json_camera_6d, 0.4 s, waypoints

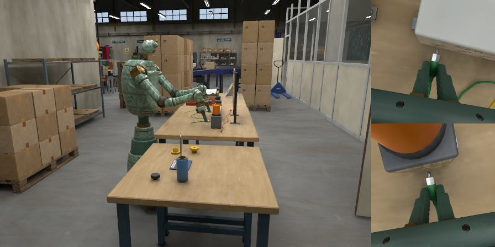R 159 -25 2185, 33 93 18, -14 24 -96, 13. L 219 -118 2567, 34 92 17, -14 23 -96, 13. Base. Camera 1406, -1 -97 -23
{"right": {"position": [0.159, -0.025, 2.185], "rotation": [0.935, -0.287, -0.208, -0.141, 0.237, -0.961], "gripper": 0.013}, "left": {"position": [0.219, -0.118, 2.567], "rotation": [0.929, -0.307, -0.208, -0.140, 0.231, -0.963], "gripper": 0.013}, "base": [0.000, 0.000, 0.000]}

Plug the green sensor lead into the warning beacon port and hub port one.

{"right": {"position": [0.172, -0.025, 2.183], "rotation": [0.934, -0.289, -0.208, -0.141, 0.237, -0.961], "gripper": 0.000}, "left": {"position": [0.233, -0.118, 2.565], "rotation": [0.928, -0.308, -0.209, -0.140, 0.232, -0.963], "gripper": 0.000}, "base": [0.000, 0.000, 0.000]}
